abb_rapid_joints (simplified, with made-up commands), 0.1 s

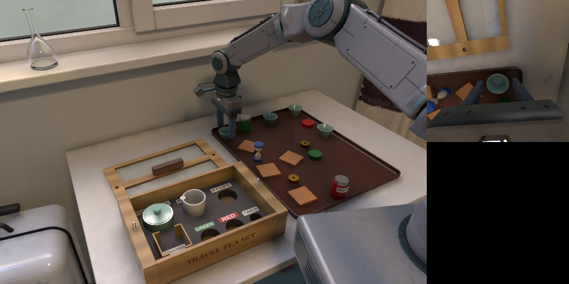R joints -12 68 25 60 -27 57 -72, 672 266 42, 0 0 -100, 94 33 0, 65. Torso joints 532. Base. Camera -236 413 594, 83 -10 -55, -12 -99 -1
MoveAbsJ [-11.7,68.4,24.7,60.2,-27.5,56.6,-72.1], v10, fine, tool0;
g_MoveTo 65.3;
Set_torso [532.0];
Set_base [0.0,0.0,0.0];

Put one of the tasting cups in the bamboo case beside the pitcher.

MoveAbsJ [-11.8,68.5,24.7,60.1,-27.4,56.7,-72.1], v10, fine, tool0;
g_MoveTo 40.3;
Set_base [-0.1,0.0,0.0];
